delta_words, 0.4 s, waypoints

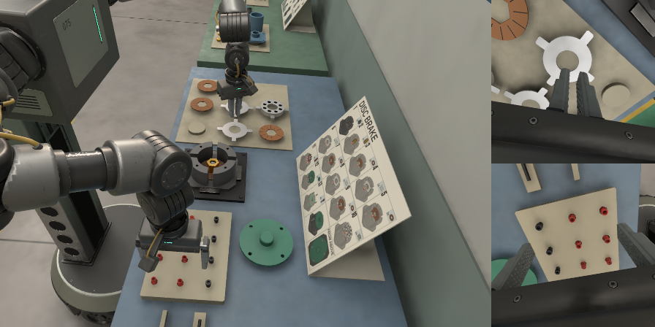R -105 653 367, 0 100 0, -100 0 4, 110. L 6 673 930, 0 100 0, -92 0 -39, 11. Base. Camera 769, 4 70 71, 100 -6 0

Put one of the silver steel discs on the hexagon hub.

R left 1 L right 4 down 30 away 12 tipaway 0 B500500500
